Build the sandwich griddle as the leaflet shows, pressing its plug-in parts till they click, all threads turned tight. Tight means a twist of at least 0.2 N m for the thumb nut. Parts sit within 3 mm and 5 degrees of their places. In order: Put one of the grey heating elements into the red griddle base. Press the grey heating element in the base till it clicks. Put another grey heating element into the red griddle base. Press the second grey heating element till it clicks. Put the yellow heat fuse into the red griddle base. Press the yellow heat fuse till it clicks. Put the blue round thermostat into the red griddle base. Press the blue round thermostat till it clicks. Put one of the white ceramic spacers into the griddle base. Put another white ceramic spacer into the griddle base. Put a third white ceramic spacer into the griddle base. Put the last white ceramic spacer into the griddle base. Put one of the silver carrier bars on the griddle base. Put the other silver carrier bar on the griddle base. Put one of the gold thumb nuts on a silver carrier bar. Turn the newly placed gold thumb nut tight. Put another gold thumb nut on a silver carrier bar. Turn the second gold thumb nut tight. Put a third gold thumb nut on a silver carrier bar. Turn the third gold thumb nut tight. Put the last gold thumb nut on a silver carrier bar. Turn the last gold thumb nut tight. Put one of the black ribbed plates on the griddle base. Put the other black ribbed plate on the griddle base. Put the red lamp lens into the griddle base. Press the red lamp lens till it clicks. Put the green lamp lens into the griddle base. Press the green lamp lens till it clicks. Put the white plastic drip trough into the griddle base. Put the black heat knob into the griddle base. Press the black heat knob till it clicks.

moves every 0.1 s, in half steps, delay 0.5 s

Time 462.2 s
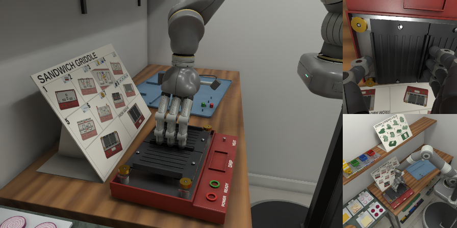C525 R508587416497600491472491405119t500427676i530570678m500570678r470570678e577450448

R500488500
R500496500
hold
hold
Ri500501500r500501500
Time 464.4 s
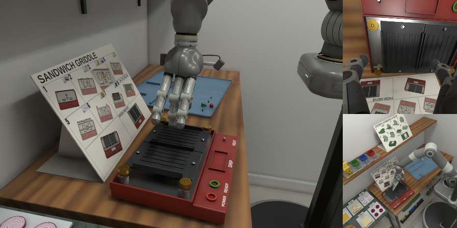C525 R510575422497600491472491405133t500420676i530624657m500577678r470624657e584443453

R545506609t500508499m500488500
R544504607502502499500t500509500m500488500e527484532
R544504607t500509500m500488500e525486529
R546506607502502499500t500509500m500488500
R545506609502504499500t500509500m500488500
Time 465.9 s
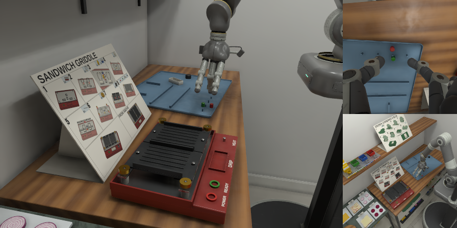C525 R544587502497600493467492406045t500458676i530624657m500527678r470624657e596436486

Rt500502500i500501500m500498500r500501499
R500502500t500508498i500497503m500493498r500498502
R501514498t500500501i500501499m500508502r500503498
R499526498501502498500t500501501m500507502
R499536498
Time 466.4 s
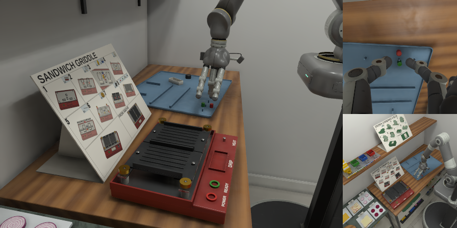C525 R545591504497600493467493406024t500471675i530623658m500518676r470622659e594437488

R501542498
R500538500
R500528500
R500514500
hold
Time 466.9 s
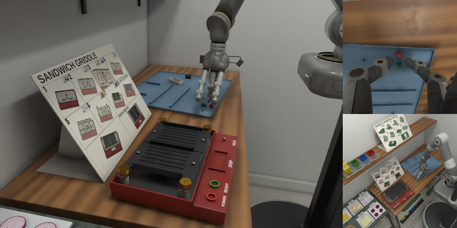C525 R545597504498600493466493406025t500474676i530624657m500523678r470625657e590440489

hold
Rt500505500m500495500
hold
Rt500505500m500495500
Rt500505500m500495500
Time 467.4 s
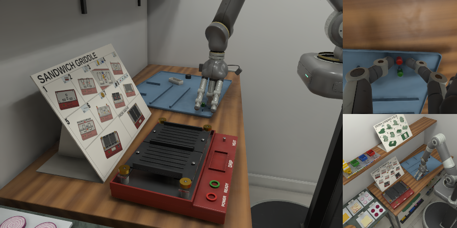C525 R545602504498600494466493406025t500475676i530624657m500523678r470625657e585444492

Rt500505500m500495500
Rt500505500m500495500
Rt500502499i500499501m500496498r500499501
Rt500505498i500495505m500490496r500496503
Rt500508496i500493506m500485493r500492507
Ri500492506r500493506
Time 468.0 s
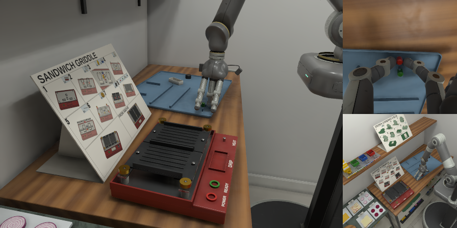C525 R545602504498600494466493406013t500481676i530624657m500517678r470625657e585444492

Rt500510496i500492506m500485494r500492506
Ri500492506r500492506
Ri500492505r500492505
Ri500492505r500492505
Ri500492505r500492505
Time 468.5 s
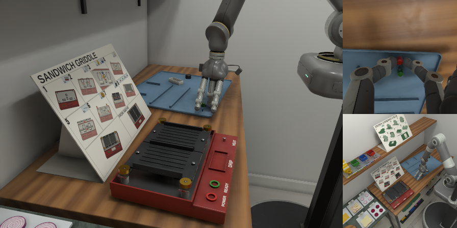C525 R545602504498600494466493406010t500482676i530619662m500515678r470620661e585444492

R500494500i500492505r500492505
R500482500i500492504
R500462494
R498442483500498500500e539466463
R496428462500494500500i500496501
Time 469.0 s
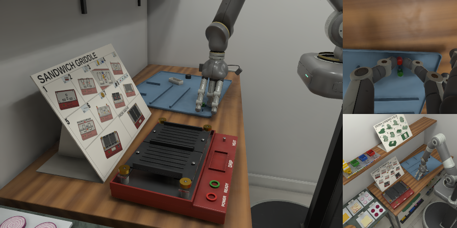C525 R545602504498600494466493406009t500482675i530606671m500515678r470606671e585444492

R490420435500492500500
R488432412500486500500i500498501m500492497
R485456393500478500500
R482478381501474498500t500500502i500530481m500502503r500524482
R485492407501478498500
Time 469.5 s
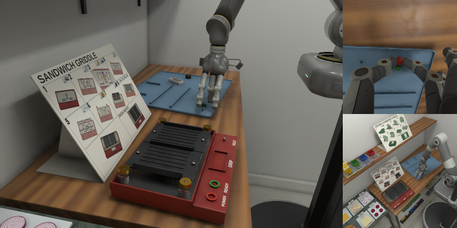C525 R544592501498600494468493406007t500483675i530597675m500513677r470600674e594437485

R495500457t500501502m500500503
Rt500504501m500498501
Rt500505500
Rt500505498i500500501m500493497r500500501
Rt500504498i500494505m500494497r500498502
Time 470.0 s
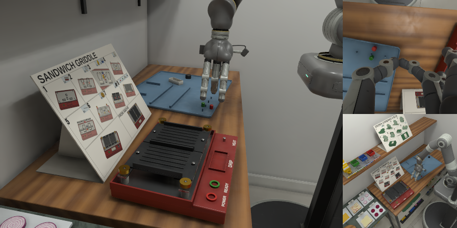C525 R540579473499600494486494401000t500486675i530617663m500508677r470617663e602432473

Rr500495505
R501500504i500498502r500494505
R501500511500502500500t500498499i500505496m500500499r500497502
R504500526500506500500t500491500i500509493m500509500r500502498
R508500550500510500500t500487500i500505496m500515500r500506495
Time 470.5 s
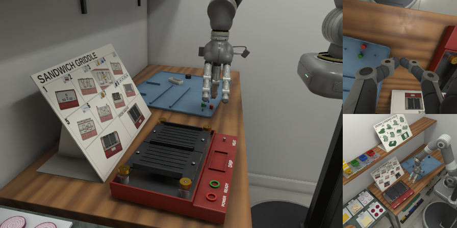C525 R540579472499600494487494401000t500489676i530625657m500508679r470625657e601432473

R510502573502514501500t500488500i500504496
R512512588502518501500
R511526590501518498500
R509540575501512498500
R507548553502508501500
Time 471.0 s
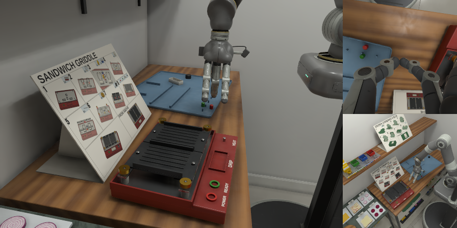C525 R541579476499600494484494401005t500484676i530621660m500512678r470621660e602432475

R504542530
R503528513
R501512504
hold
hold
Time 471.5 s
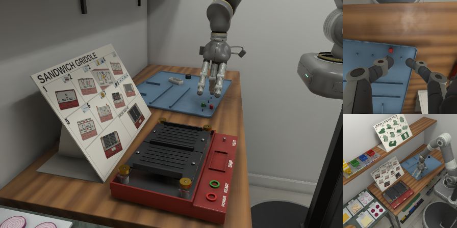C525 R544586498499600494471494405025t500474676i530624657m500523678r470625657e596436484

hold
R500502500
R500512500
R500526500
R500536500
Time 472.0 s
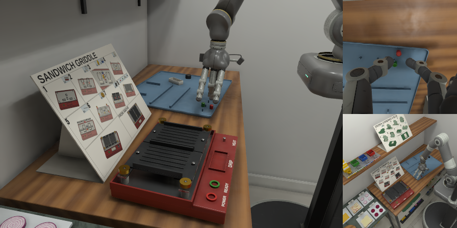C525 R544591500498600495470495405025t500474676i530624657m500523678r470625657e593437485

R502542501
R500536500
R500528500
R500514500
hold
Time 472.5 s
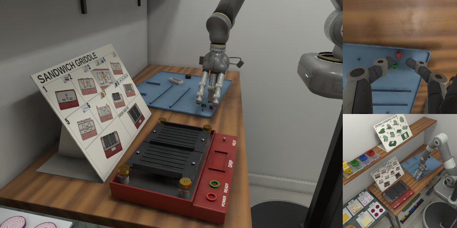C525 R544596500498600495470495405025t500474676i530624657m500523678r470625657e589440487

hold
Rt500504500m500495500
hold
Rt500504500m500495500
Rt500504500m500495500
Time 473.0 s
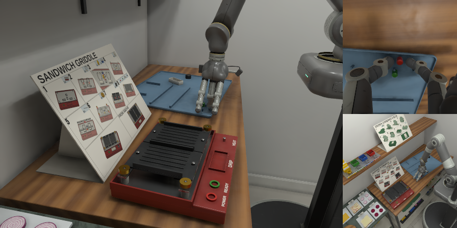C525 R544602500498600495470495405025t500474676i530624657m500523678r470625657e585444489

Rt500504500m500495500
Rt500504500m500495500
Rt500499500m500498499
Rt500503499i500498502m500493497r500498502
Rt500507497i500493506m500488495r500494505
Rt500510496i500493506m500486494r500493506
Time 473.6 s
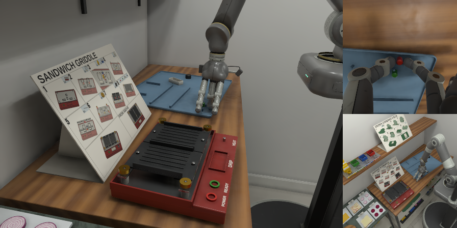C525 R544602500498600495470495405014t500479676i530624657m500517678r470625657e585444489

Ri500492506r500492506
Ri500492506r500492506
Ri500492506r500492506
Ri500492505r500492505
Ri500492505r500492505
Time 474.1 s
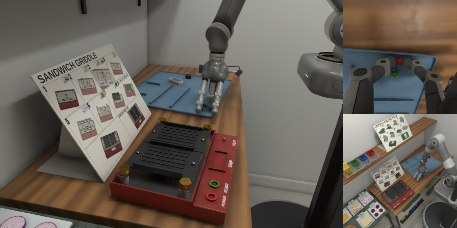C525 R544602500498600495470495405010t500480675i530621660m500514678r470621660e585444489

Ri500492505r500492505
R500492500i500492505r500492505
R500484500i500492504r500493504
R500476500
R500472500
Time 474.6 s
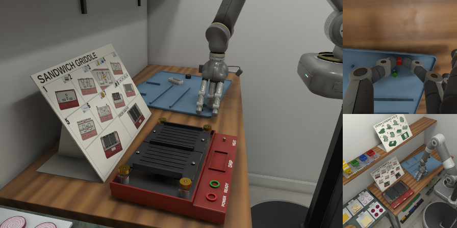C525 R544602500498600495470495405009t500481675i530607670m500514678r470608670e585444489

R500474500i500497501r500498501
R501480498
R501490498
hold
hold
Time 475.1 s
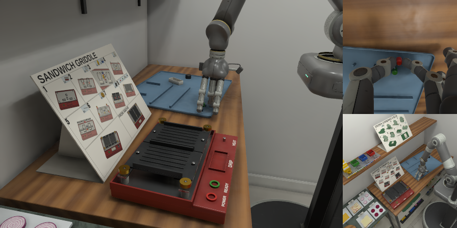C525 R544598501498600495470495405009t500481675i530597675m500514678r470599675e588441488

R499488496
R499474487498498499500
R498456470500494500500e529478468
R493444455500492500500
R490444435500488500500
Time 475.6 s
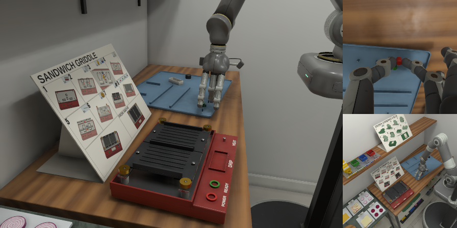C525 R544595500498600495470495405009t500481675i530595676m500514678r470598675e590439487

R490454421501486498500
R488474412501482498500
R485490407500478500500
R486496405500478500500
R488498406500478500500
